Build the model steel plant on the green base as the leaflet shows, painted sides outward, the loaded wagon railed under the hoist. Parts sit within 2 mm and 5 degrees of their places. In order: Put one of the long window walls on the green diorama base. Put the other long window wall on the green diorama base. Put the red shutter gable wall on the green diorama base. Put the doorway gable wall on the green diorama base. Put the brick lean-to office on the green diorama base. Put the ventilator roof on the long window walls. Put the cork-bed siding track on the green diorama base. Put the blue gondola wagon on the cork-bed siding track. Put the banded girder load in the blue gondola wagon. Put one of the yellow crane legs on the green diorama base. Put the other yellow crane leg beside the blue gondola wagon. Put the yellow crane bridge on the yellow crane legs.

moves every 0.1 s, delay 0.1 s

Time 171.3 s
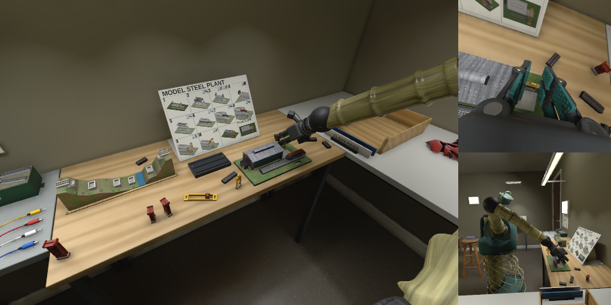C538 R558627440466573559587500550025e634512328 E478538

R500500500
R500496500
R500488500
R496480497500499500500e478470495
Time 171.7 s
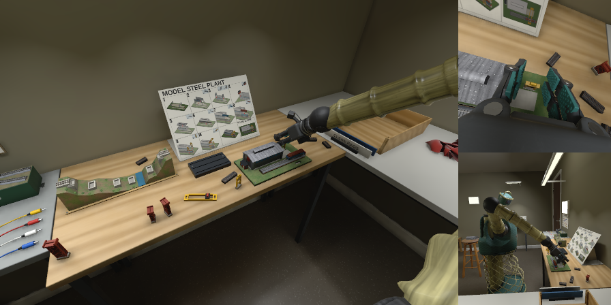C538 R558626440466573559587500550042e633511327 E478538

R491473492500497500500e487475489
R484474484500494500500e510495483
R475481474501490501500
R469488468502487502500
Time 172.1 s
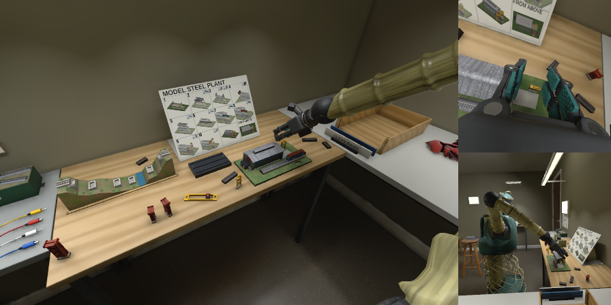C538 R555616436463573558584500554042e631503323 E478538

R466491466502487501500
R465492465501488501500
R465494464501489502500
R466497464501490502500e503501496
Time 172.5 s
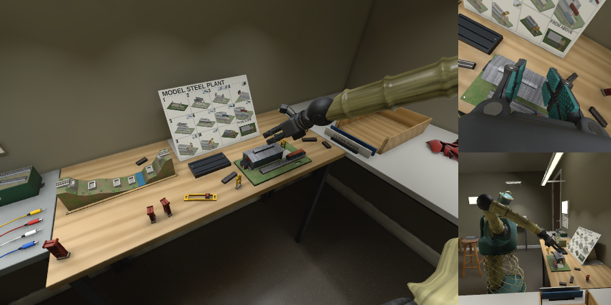C538 R541611422452571552573500568042e639507317 E478538

R466498464502492502500e497495498
R465499464501493502500
R465500464501493502500
R466504464501494502500
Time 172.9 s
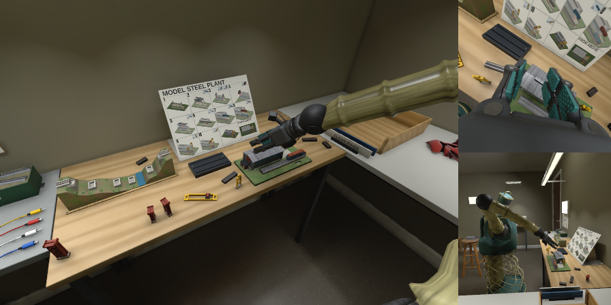C538 R526610406444568547564500577042e639506316 E478538

R467506465501496502500
R469505468501497502500
R474506474501498502500
R481508481
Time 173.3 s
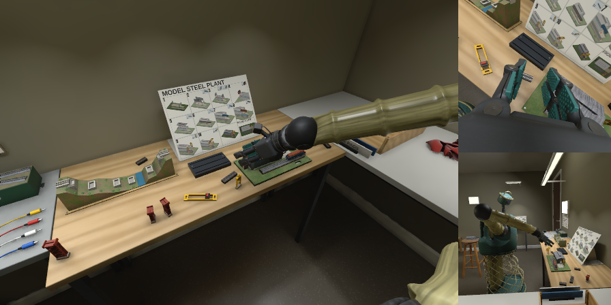C538 R512612390439566545559500581042e647525321 E478538

R489510488
R494508493500499501500
R497504496
R499502499
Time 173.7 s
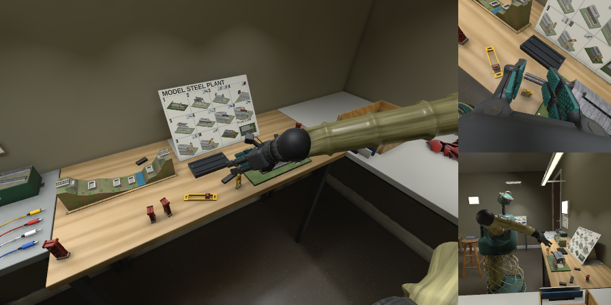C538 R506616385438565544558500581042e649533326 E478538

R499501500
hold
hold
hold
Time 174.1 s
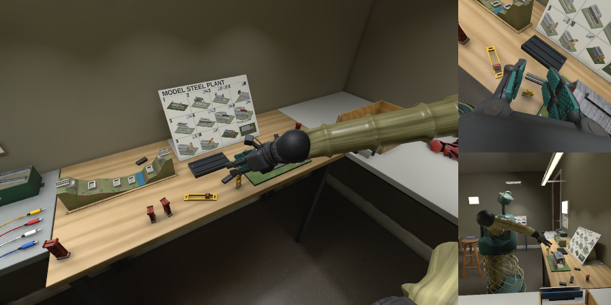C538 R506616384438565544558500582042e649534326 E478538

R500502500
R501504500500501500500
R501505500
R500506499
R500505499
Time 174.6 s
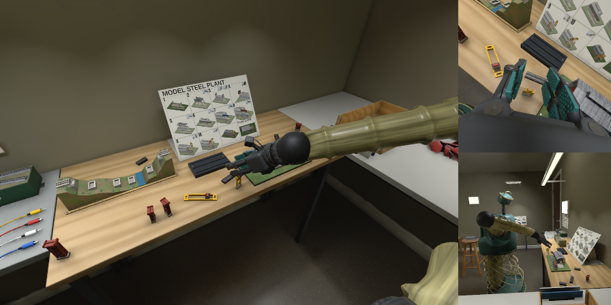C538 R506618384438565545559500581042e649536327 E478538

R500505500501501500500
R500505500
R500505500
R500505500
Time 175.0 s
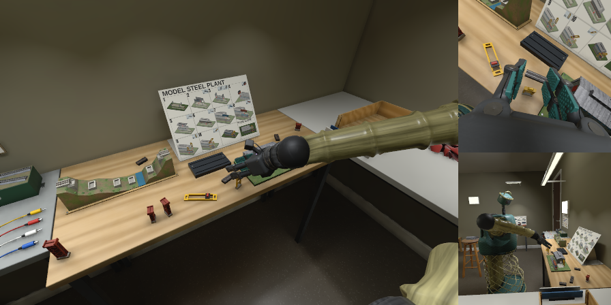C538 R507620384439564546559499581042e650539328 E478538

R499506499
R500506499
R500505500
R500505500
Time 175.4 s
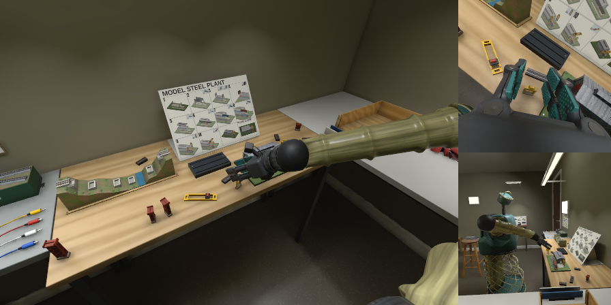C538 R507623384439564546559499580042e650542329 E478538

R499505500
R499505500
R500505499
R500505499
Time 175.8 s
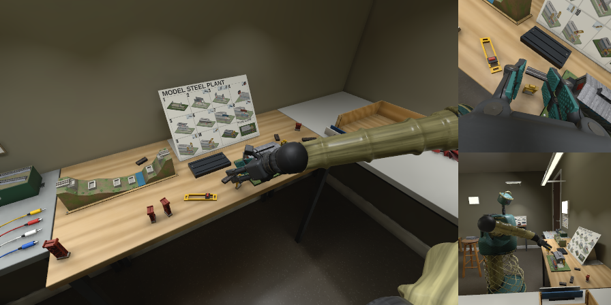C538 R507625385439564546559499581042e650543330 E478538

R500504499
R499502500
R499501500
hold
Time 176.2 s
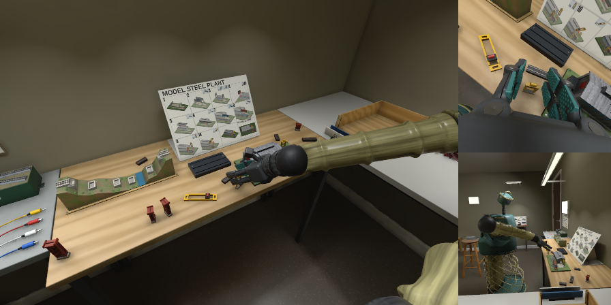C538 R507627384439564546559500580042e650545330 E478538

hold
hold
R500499500500500500477
hold
hold
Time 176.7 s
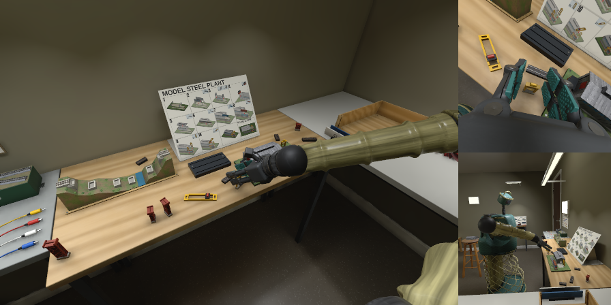C538 R507627384439564546559500581040e650545330 E478538

R499500499
R500496500
R502488501
R507481504500502500490e510498487
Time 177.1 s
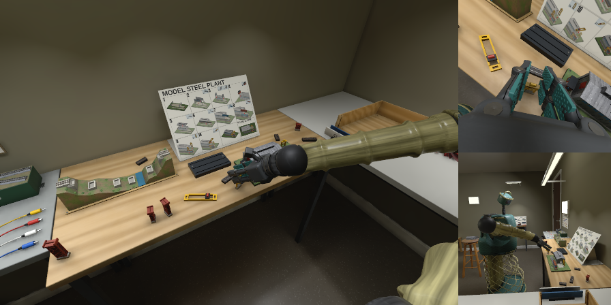C538 R507626384439564546559499581025e650545330 E478538

R517476509500504500500e521517478
R525477513500505500500e530540473
R529483515500505500500e528551474
R530488516500506500500
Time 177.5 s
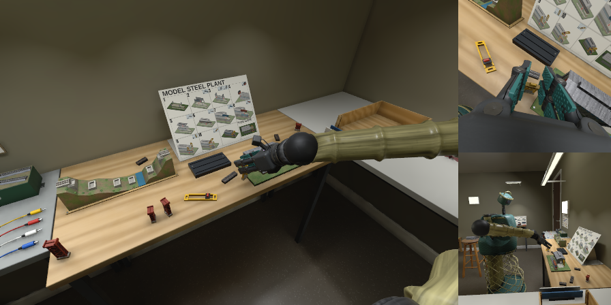C538 R514617388441564549563500578025e659552321 E478538

R527491515500506500500
R524494513500505499500
R523497512500505499500e505563488
R523497512500505500500e503547487
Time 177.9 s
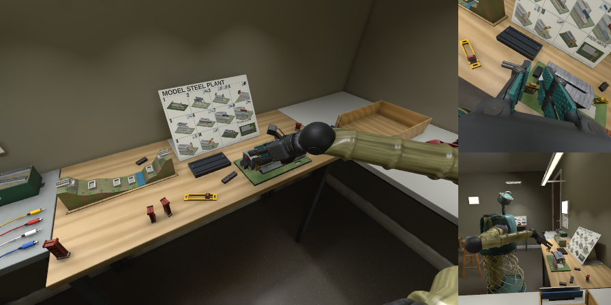C538 R526612395444564553569500573024e666581312 E478538

R529497514501506500500e503532484
R537498518500508499500e506524481
R543500522500509499500e505523480
R545501524500509499500e503525481
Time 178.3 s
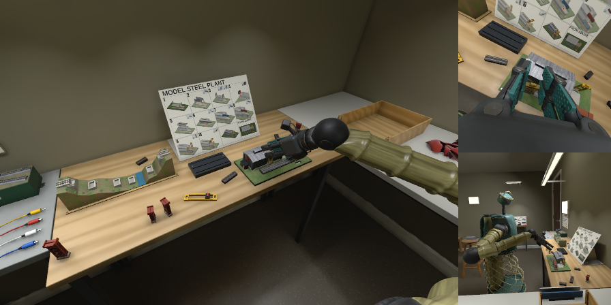C538 R540611401449564557575500566024e668598305 E478538

R545504524500509499500
R545508523501510499500
R541511521501509500500e502517483
R533514517500507500500e504504486
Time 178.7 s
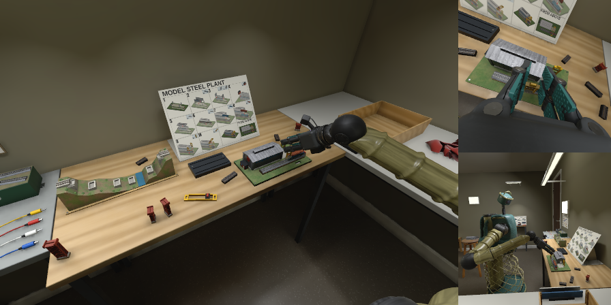C538 R560613412457564564583500556024e669610297 E478538

R523514512500505499500e503499491
R513513507500503499500
R506510503500502499500
R502506501
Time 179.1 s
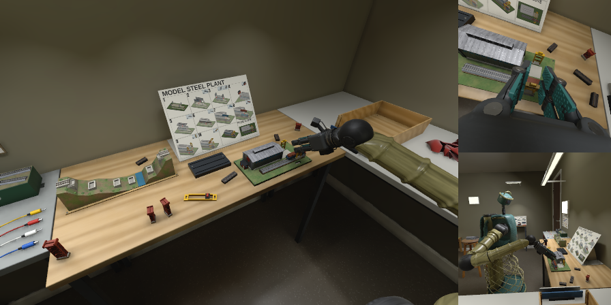C538 R571620418462564566587500550024e670612292 E478538

R500503500
R500501500
hold
hold
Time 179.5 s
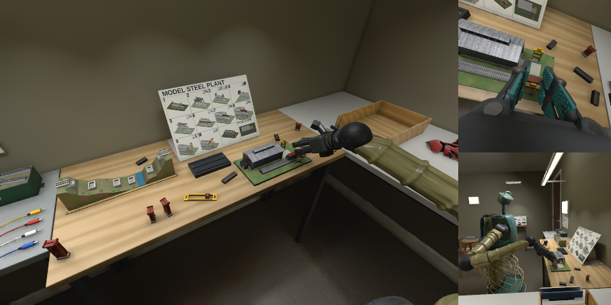C538 R571622418463565567587499549024e670612292 E478538

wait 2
R499501499
R499503500
R499504500
R499504500
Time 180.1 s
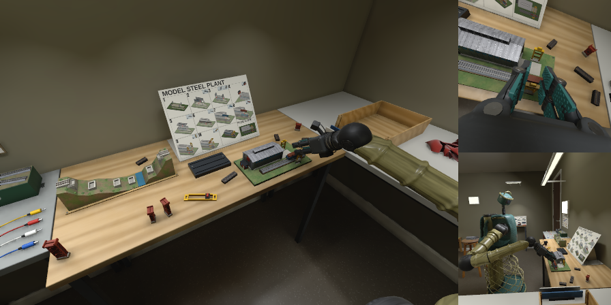C538 R571622418463565567587499549024e670612292 E478538

R500504500
R500503500
R499502499
R499502499
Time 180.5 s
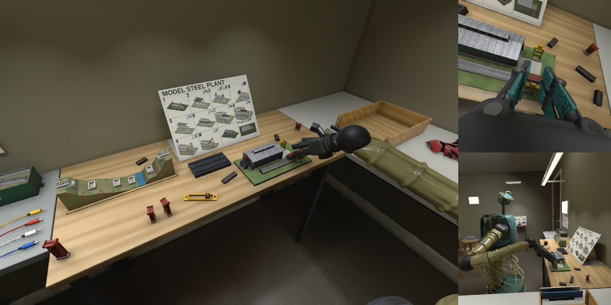C538 R571624418463564567587499549024e670612291 E478538

R500503499
R500505500
R499504500
R499502500
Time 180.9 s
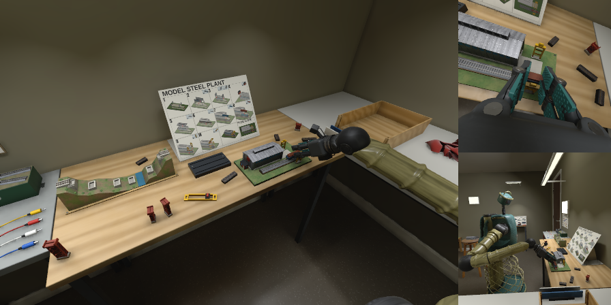C538 R571626418463565567587499549024e670613291 E478538

hold
hold
R499501500500500501531
hold
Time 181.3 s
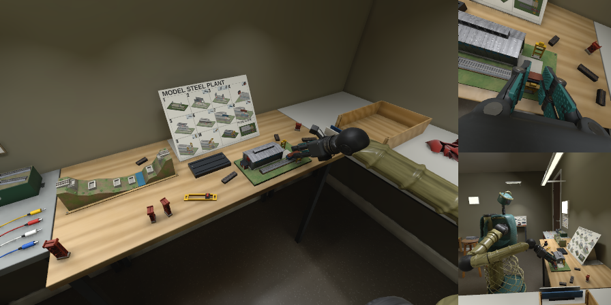C538 R571626418463564567587499549024e670613291 E478538

R499500500500500500500
hold
R499499499
hold
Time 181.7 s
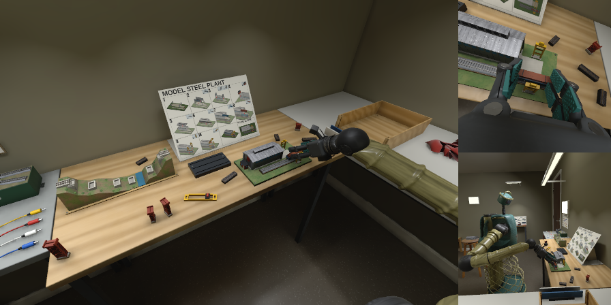C538 R571626418463564567587500549056e670613291 E478538

R500495500
R500486500
R494479497500498500500
R485475493500495500500
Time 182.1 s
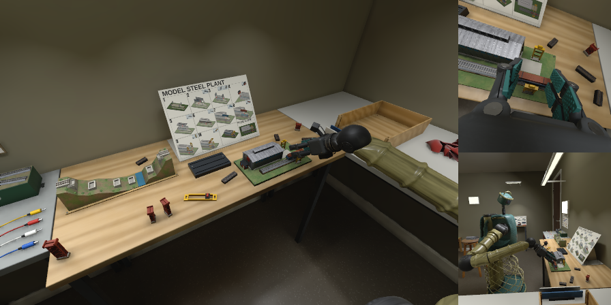C538 R571623418462564567587500549056e670612291 E478538

R473478487501492500500
R461486482501488500500
R454493478501486501500
R452497477500485501500
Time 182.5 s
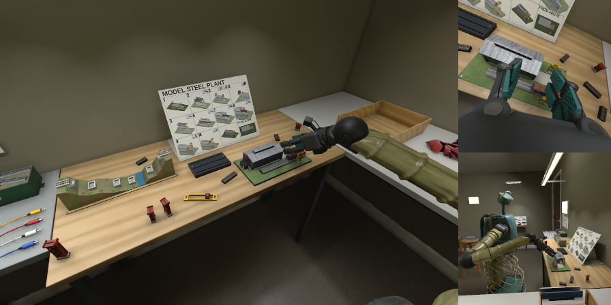C538 R557615412453564561579499561056e670606296 E478538

R452499476500484501500
R451500477501484501500
R451502477501484501500
R452502477500485501500
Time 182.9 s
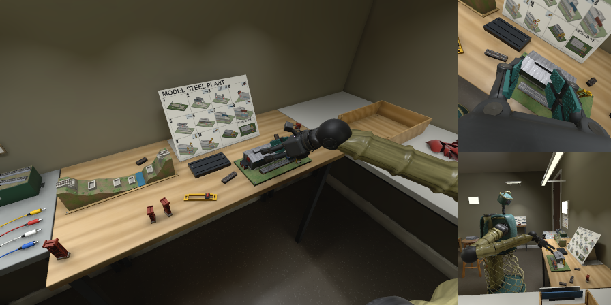C538 R536615401440563549563499578056e669594304 E478538

R452502476500485502500
R452503476500484502500
R453505476500484501500
R453506477501484501500
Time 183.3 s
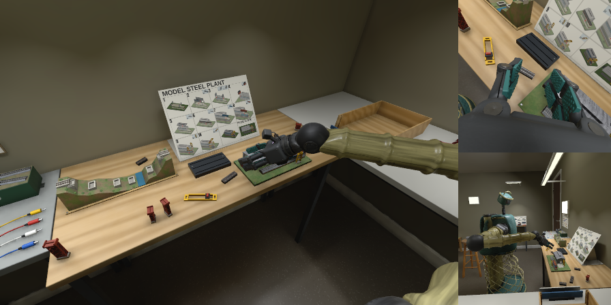C538 R515616391429561534543500590056e664574316 E478538

R452507477500485502500
R453507476500485502500
R453508476500484501500
R453509477500485501500
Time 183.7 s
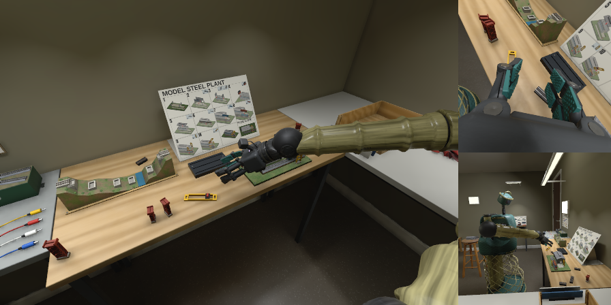C538 R494619381422560517521500598056e651552332 E478538

R457511479500486501500
R465511482500489502500
R476511488500492502500
R485510492500494501500
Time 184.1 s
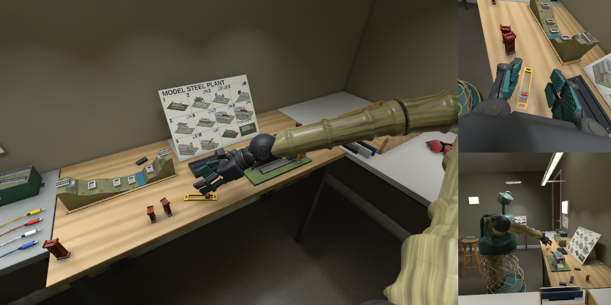C538 R477624372419559502503500600056e635545348 E478538

R491507495
R496504498
R499502499
R500501500
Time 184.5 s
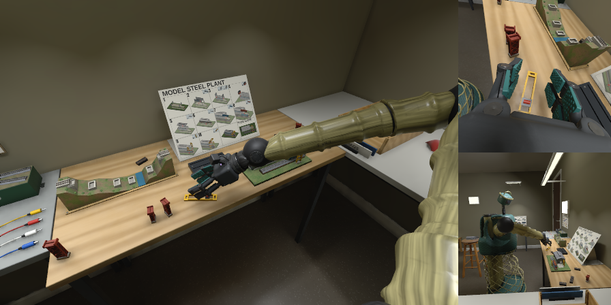C538 R474627370419559499499500600056e630547352 E478538

hold
hold
hold
R500501500500500500487
R500504500
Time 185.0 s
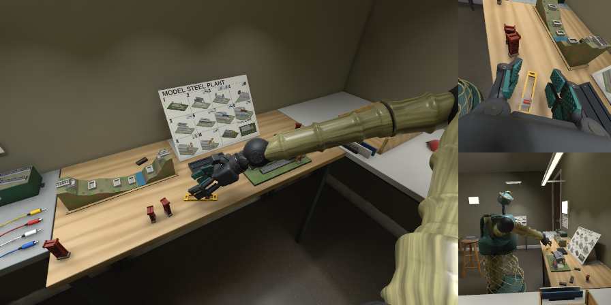C538 R474627370419558499499500600056e630548352 E478538

R500505500
R500505500
R500505500
R500506500
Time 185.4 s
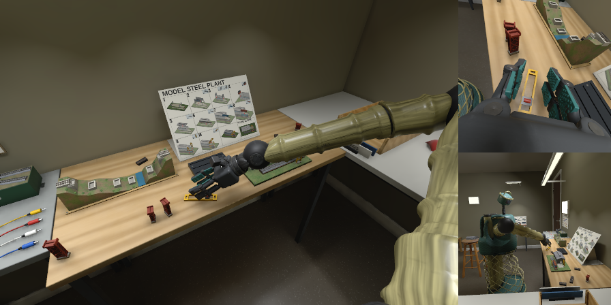C538 R474629371419558499499500600043e630548353 E478538

R500506500
R500505500
R500505499
R499505499
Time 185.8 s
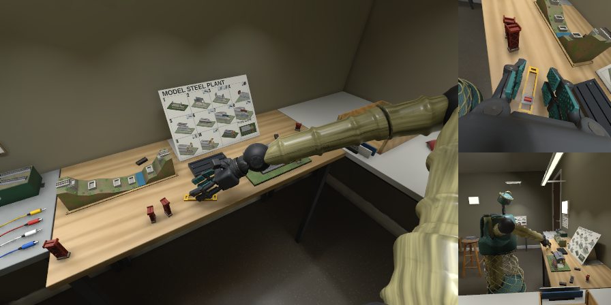C538 R474632371419558499499500600043e630549353 E478538

R499505500
R500505500
R500505500
R500505500
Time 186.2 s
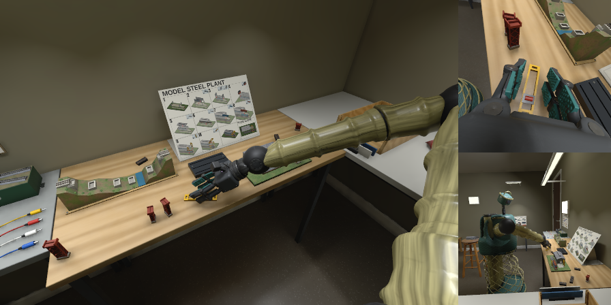C538 R474634371419558499499500600043e629550354 E478538

R500504500
hold
hold
R499500499
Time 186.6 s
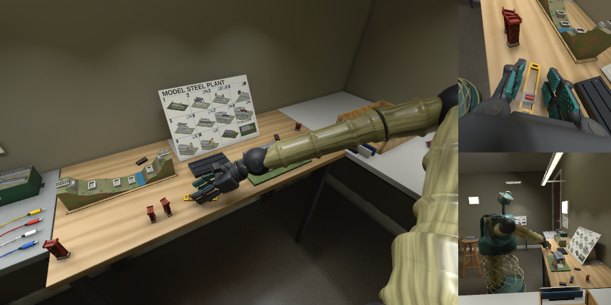C538 R474635371419558499499500600043e628550354 E478538

hold
hold
hold
R500500500500500500476
hold
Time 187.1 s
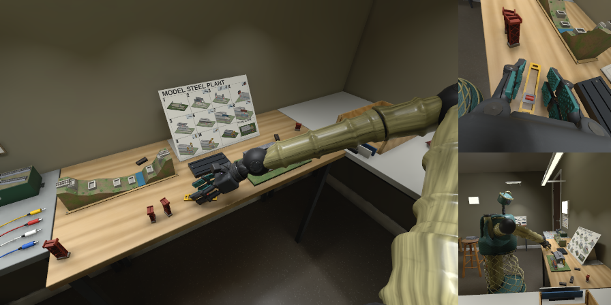C538 R474636371419558499499500600043e628550355 E478538

hold
hold
hold
hold
R500496500
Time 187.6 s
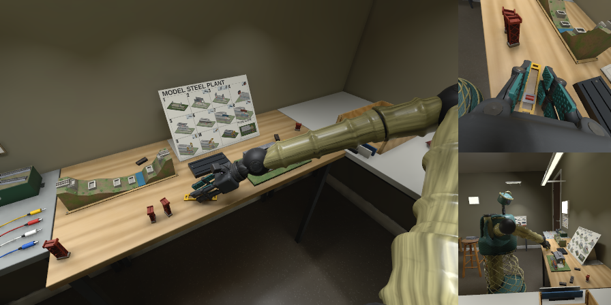C538 R474636371419558499499500600025e628550354 E478538

R501488500500500500490
R505480503500501500500
R513473508500504500500e515490483
R522470514500508500500e523487475
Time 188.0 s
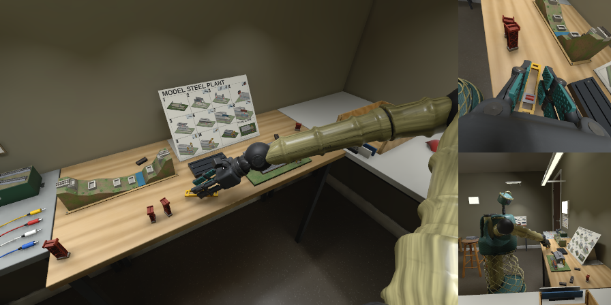C538 R476629372419558500501500600024e631550352 E478538

R531473519500511499500
R537477523500513500500
R540481526500514500500
R541485527500514499500
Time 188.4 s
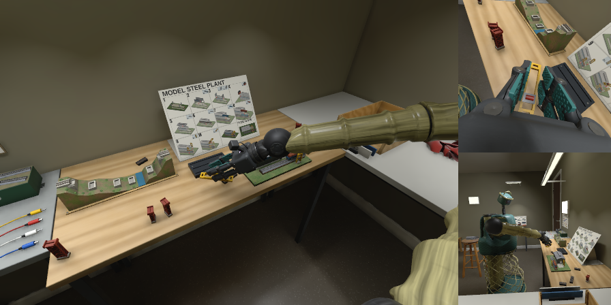C538 R491618381420558514518500598024e644548339 E478538

R542488527500515499500
R543490527500515500500
R544492527500515500500
R544494528500516499500
